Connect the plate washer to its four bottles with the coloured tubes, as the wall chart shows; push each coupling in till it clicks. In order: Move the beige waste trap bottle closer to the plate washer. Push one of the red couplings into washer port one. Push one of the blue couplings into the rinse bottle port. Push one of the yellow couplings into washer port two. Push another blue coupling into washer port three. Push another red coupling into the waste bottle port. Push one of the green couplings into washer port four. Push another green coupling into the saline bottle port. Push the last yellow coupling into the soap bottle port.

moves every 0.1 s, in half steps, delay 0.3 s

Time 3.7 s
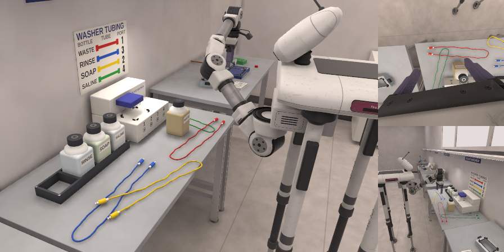C526 R554607651500600500477500403110e529590575

hold
R500496500
R500484500e500484500
R500468500e500466500
R500454500e502454499
R500448500e505454501
R500450500e504456502
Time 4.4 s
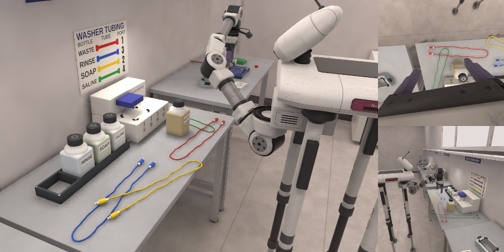C526 R554603651500600500477500403110e529586575

R500456500e500458500
R500460500e500458500
R500460500e500460500
R500460500e500460500
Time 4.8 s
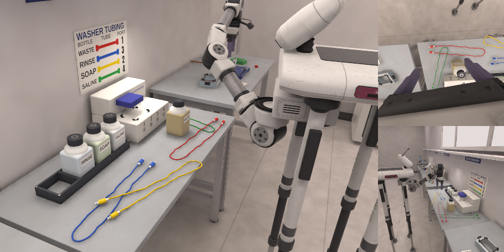C526 R554592651500600500477500403110e530577575

R500462500e498460501
R500468500e495462499
R500482500e492474498
hold
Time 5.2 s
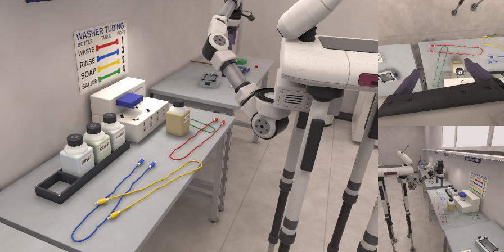C526 R554584651500600500477500403110e530568575

hold
hold
hold
R500498500
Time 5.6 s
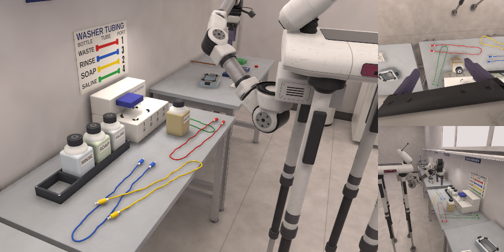C526 R554582651500600500477500403110e529565575

B503497500
B512490500
B524481500
B535472499
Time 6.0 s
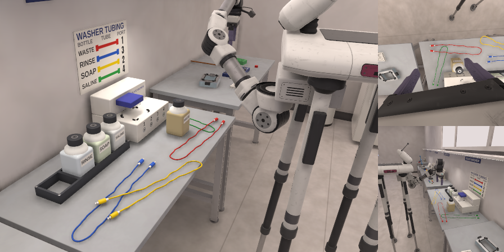C526 R554582651500600500477500403110e528565575

B542467499
B544464499
B542466500
B537470500
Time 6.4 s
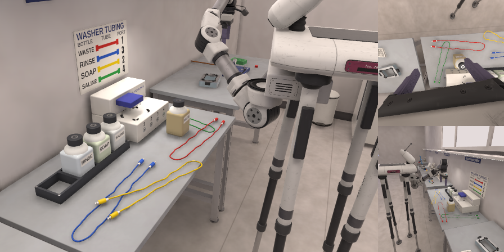C526 R544582664500600500477500403110e518565589

B528477499
B517486499
hold
hold
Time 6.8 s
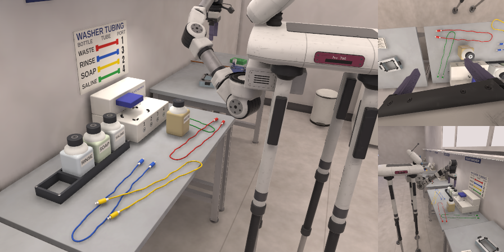C526 R531582681500600500477500403110e506565605

hold
hold
hold
hold
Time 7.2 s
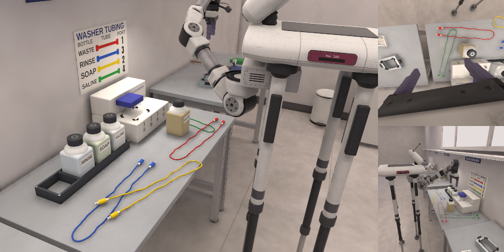C526 R531582682500600500476500403110e505565607

hold
hold
hold
hold
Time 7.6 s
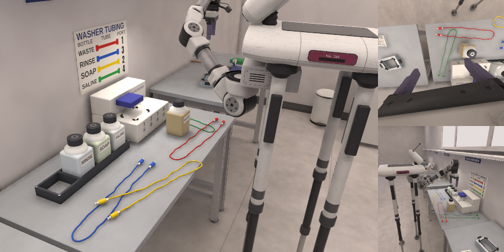C526 R531582682500600500476500403110e505565607

R503502501
R506506503502500496500
R511510507503500494500
R515514510503498489500e493504495
R520520511505498485500e489502493
R526522513506496483500e484506489
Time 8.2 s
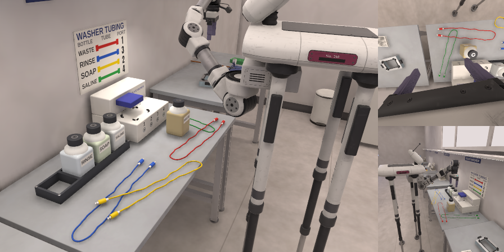C526 R532583683503600502477502403110e504566607

R531526514508496479500e481510491
R539528514508494474500e478512490
R543528514508492470500e476514491
R549526513506490466500e476514486
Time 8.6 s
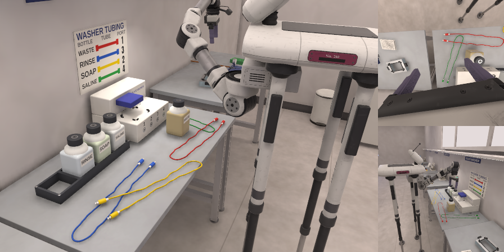C526 R538588686516598507480510403110e502567605

R554524513506488462500e474514483
R557520511505484458500e470516480
R559516510502482452500e466520478
R560510507500478449500e465522476
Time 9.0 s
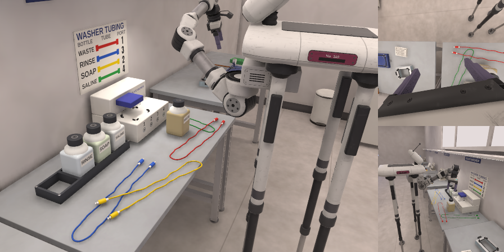C526 R548593689536592513490518402110e497570602

R555504507496474446500e466522474
R551498507492468442500e464524470
R543490510487464438500e465526467
R532486511485460435500e463528464
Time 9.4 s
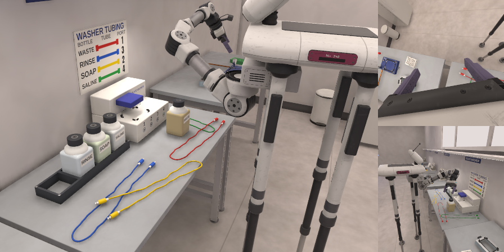C526 R560596691563574521512518402110e490574597

R517484513480456435500e463528461
R503482517475454434500e464528458
R487482521471450431500e467530459
R474482527466446430500e469528458
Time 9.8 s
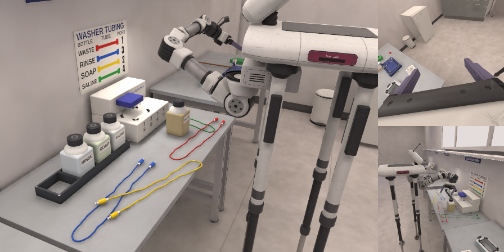C526 R567593693582544536543495410110e483579590

R464472533461444425500e474524464
R459454538455444420500
R455436542451444413500
R454428543447446406500
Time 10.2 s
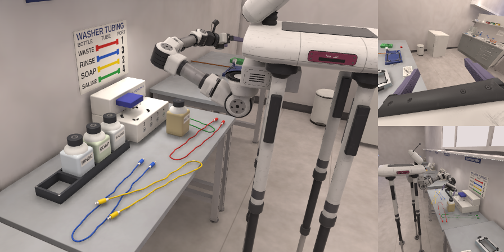C526 R561587700575509565557441443110e477584582

R451436538444450401500
R450456529443452399500
R450480518442452402500
R455508506440454405500
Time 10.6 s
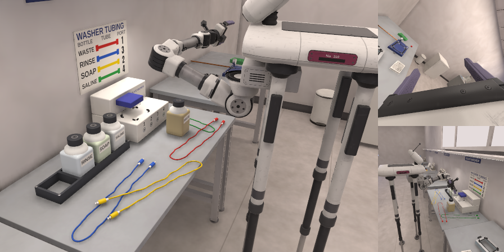C526 R552575707551497586520403485110e476584580

R456530496440452410500e507488505
R454548485444450417500e508482502
R452558477449446425500e509478499
R442566469452442431500e507480496
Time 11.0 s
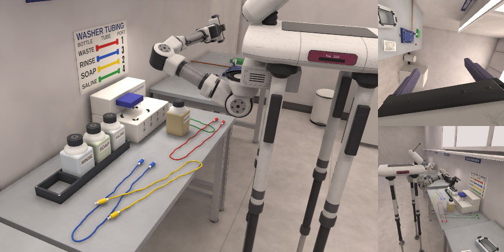C526 R542576709520512597450416521110e477583581

R430574460454438434500e504486491
R410580446455432436500e498492480
R396588429454424437500e491500473
R387594411452420438500e484510465
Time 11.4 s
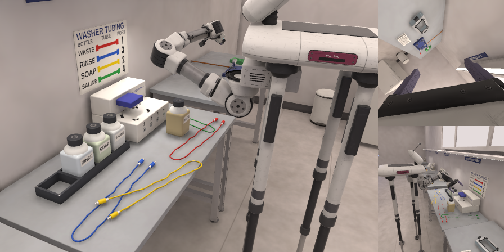C526 R530589702495542591408462512110e478579579

R393592396452422442500e480516458
R407582388455426447500
R427570387457432454500
R444556392460440459500
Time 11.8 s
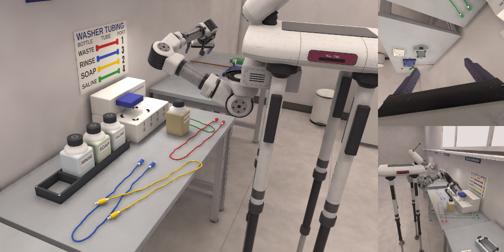C526 R509608684478575563407503464110e475581572

R457544398463448464500
R468532405466454469500
R478524415469460474500e494512474
R485516430472466479500e494512478
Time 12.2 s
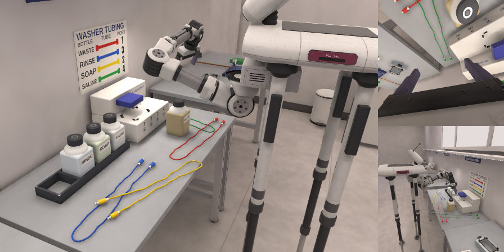C526 R496622658486596526439512422110e471585563

R489512442477474484500e494512482
R492508454481480488500e495510484
R494504466488486491500e497508488
R497502479491490493500e499504494
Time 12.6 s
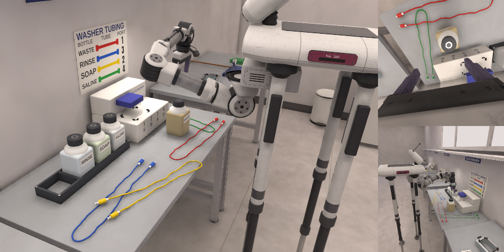C526 R493625645495600507458504409110e470588557

R498500489
hold
hold
hold
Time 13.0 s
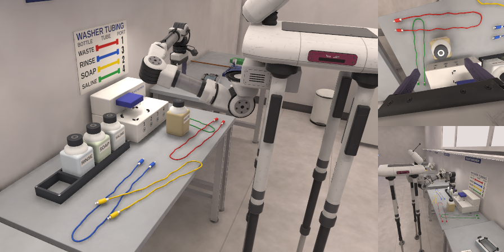C526 R492625640500600500465500406110e469589555

R500508500500502500497
R500518500500502500487
R500536500498504501500
R500550500498506501478
R502556499500508500500
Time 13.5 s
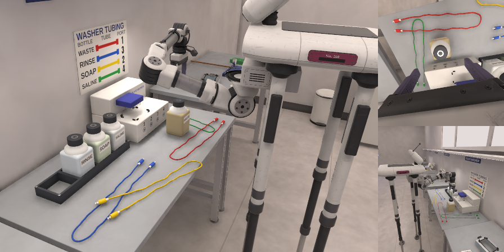C526 R492627639500600500464500407109e469590555

R499554498501508502497
R499540498501506502500
R500526500500504500500
R500512500
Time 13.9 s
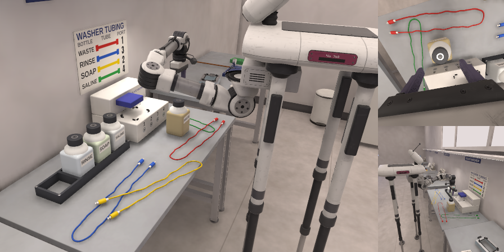C526 R492638639499600500459499409084e467596555

hold
hold
hold
hold
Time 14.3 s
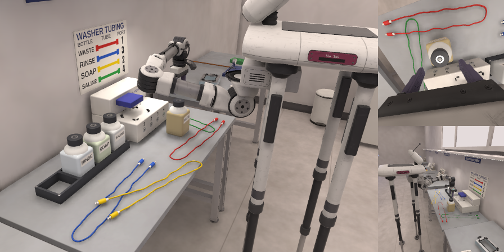C526 R492641639499600500458499409084e467598555

R501514502
R501530502500498500500e498508497
R502550503e496518498
R500562504502496499500e496528500
R502562503
R501554502
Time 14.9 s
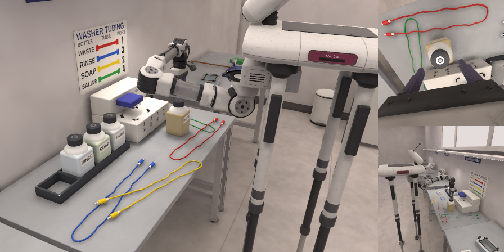C526 R492646639499600500458499409084e467600554

R500538500
R500524500
R500512500
hold
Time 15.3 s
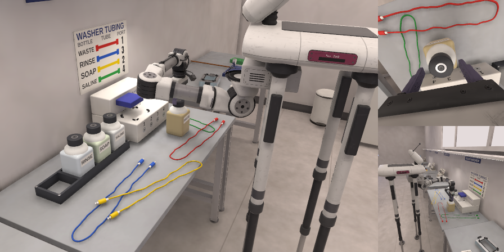C526 R493658640500600500460500408084e466606554

hold
R500498500500500500460
R500498500500500500460
R500500500500500500460
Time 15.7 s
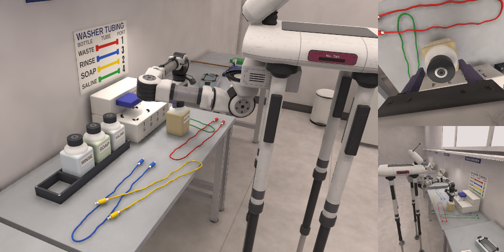C526 R493660640500600500460500408084e465607554

hold
R500500500500500500460
R500500500500500500460
R500500500500500500490
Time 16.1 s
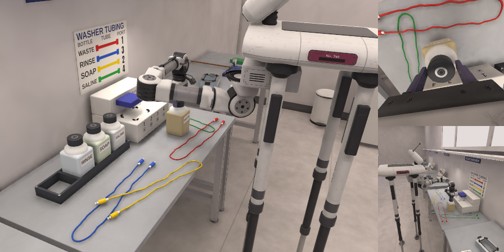C526 R493660640500600500460500408052e465607554

R500500500500500500490
R500500500500500500490
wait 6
R500494500
R500488500
R500474500
R502462503
R507460517
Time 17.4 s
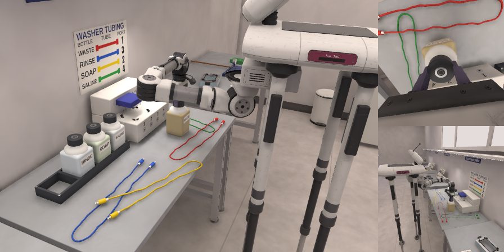C526 R493660640500600500460500408052e466607554

R513460534e505478536
R522470557e508478558
R529480573e513482578
R534490582e516490583
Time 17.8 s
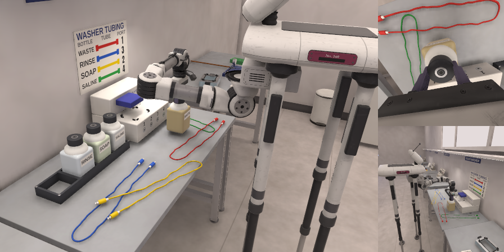C526 R494654644500600500460500408052e466604558

R532490583e522494589
R532490583e525498587
R534488582e531494584
R534490582e535494584
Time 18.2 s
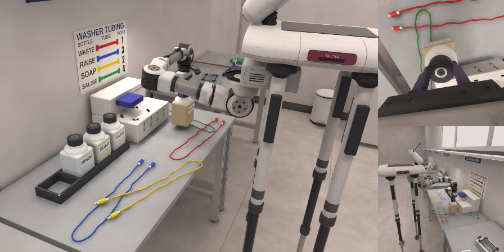C526 R500653660500600500460500408052e469602576

R532490583e539492579
R532488583e544496579
R534488582e548500578
R534488582e552496574
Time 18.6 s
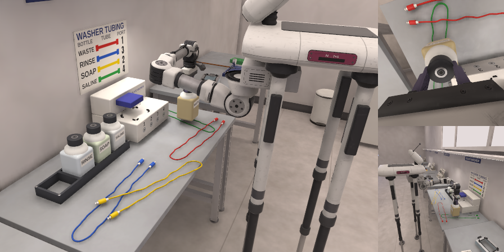C526 R507653678500600500460500408052e476602594

R530492580e556498572
R526498568e550502559
R520506551e541506546
R513516530e524508525
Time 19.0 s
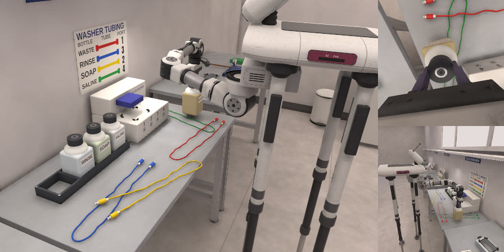C526 R513652696500600500460500408052e487603610

R505520513e511514515
R499516503e501508502
R500510500e500504500
R502502499e500502500
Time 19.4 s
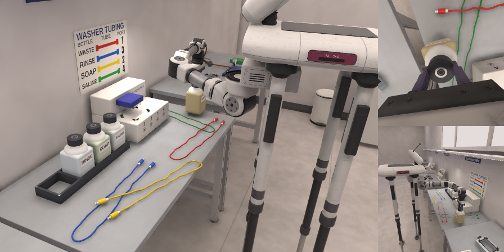C526 R517657703500600500460500408052e493605616

R501498497e499502498
Re499498498
hold
hold
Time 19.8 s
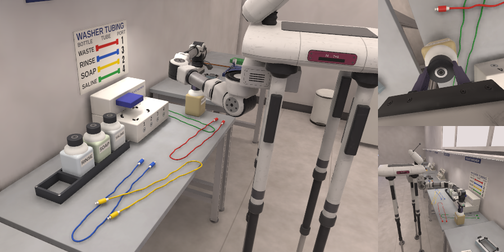C526 R517660703500600500460500408052e493607616

hold
hold
R500502500500500500528
hold
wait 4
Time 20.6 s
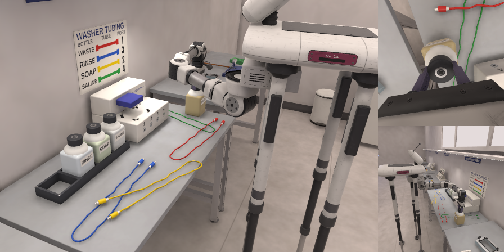C526 R516660703500600500460500408052e493607616

hold
hold
R500498500
R500492500
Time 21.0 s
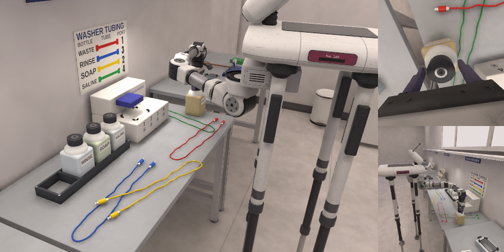C526 R516660703500600500460500408080e493607616

R500480500
R502466499
R502456499
R503450498500502500500e506468499
R509458495500508500495
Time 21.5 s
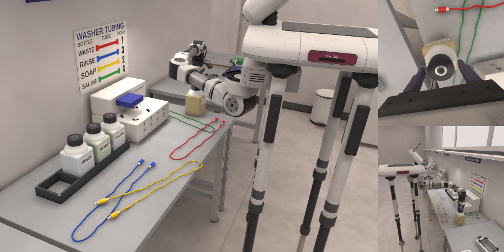C526 R517655703500600500460500408080e493605616

R513472490500516500500
R519492484500524500488
R526512480498530501500
R533524476498534501489
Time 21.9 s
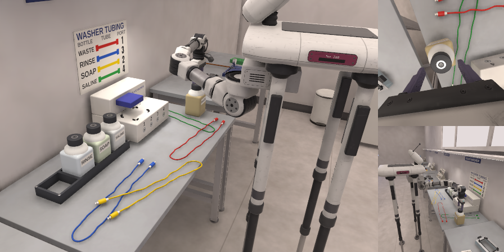C526 R518648702500600500454500411080e494600616

R534528475500538500500
R534530475500538500494
R534530475500538500500e491510493
R534530475500538500495
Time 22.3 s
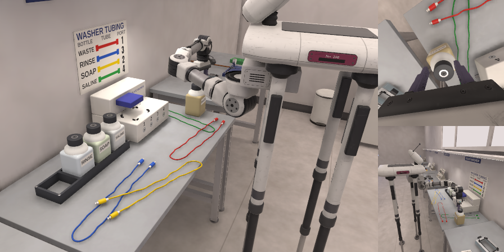C526 R525652698499600500434500425062e492603614

R533528474499538498500
R531530475499538498494
R533530476500538500500
R534530475500538500495
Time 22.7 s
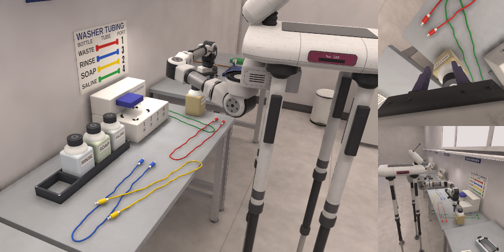C526 R532658692500600500416500446051e490606613

R536530474500538500500e496510498
R533530474498538501495
R534528475498538501500
R534530475499538498500
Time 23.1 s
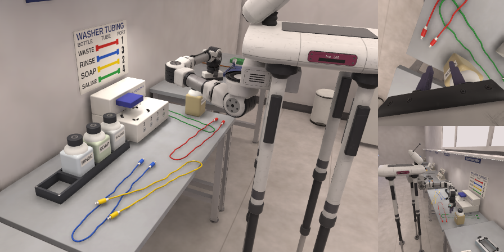C526 R539665687500600500404500472040e489609612

R534530475499538498500
R533530474500538500500
R534528475500538500500e501512502
R534530475500536500497e502508508
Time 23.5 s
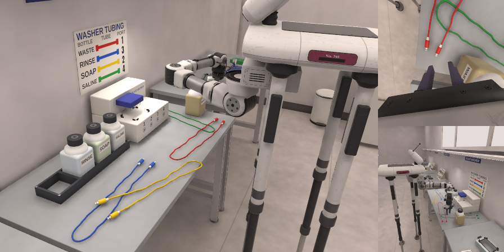C526 R546671682500600500400500500035e489613613

R533532476500536500497e503512505
R527530479500532500497e505518504
R521528485500526500500e502512503
R516526488500516500497
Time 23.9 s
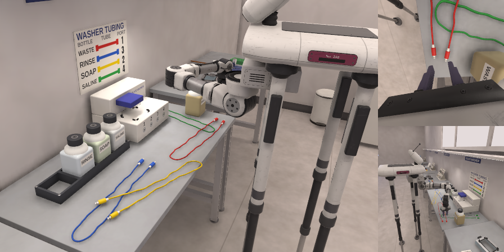C526 R553677677499600500404499527035e490616614

R508518493500508500497
R503512498499504498500
hold
hold
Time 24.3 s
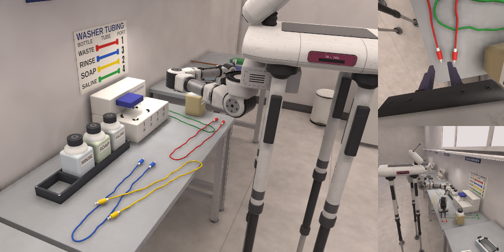C526 R557683674499600500408499540032e490618614

hold
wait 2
R498514497
R498530492500498500500
R495550487500494500500
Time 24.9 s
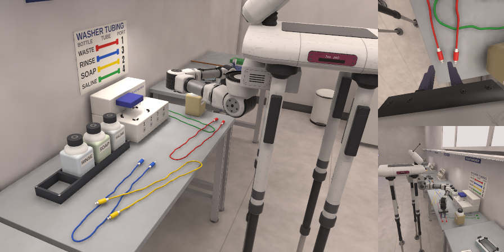C526 R557683674500600500408500540032e490619614

R494562485501494502500e495530491
R496562489501496502500e495528491
R499550494e501522497
R499534498e498514497
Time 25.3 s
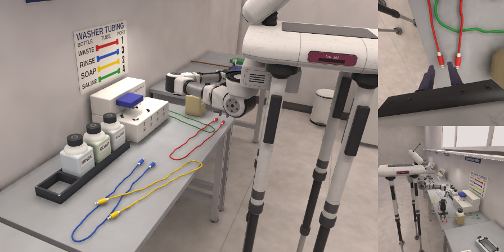C526 R556693672499600500407499538032e489624613

R500520500
R500510500
hold
hold
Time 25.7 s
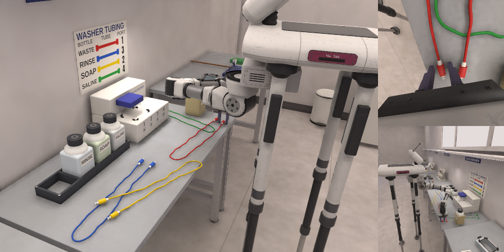C526 R556700671499600500407499537032e489627613

R500504500500500500468
hold
hold
hold
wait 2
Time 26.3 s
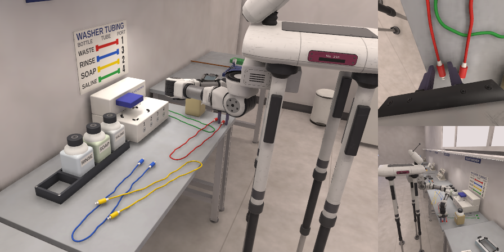C526 R556700671500600500407499537024e489627612

hold
hold
R498498501
R498488501
R500468500500498500500
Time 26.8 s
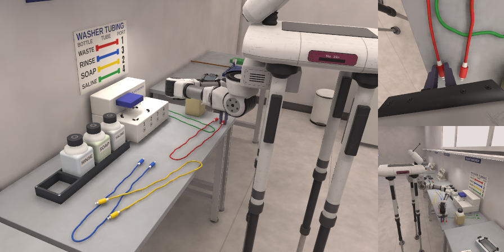C526 R556700671500600500407499537016e489627613

R500446500500494500500
R500426500500486500500e495460499
R497412499500480500500e494454497
R490410492500472500500e488454491
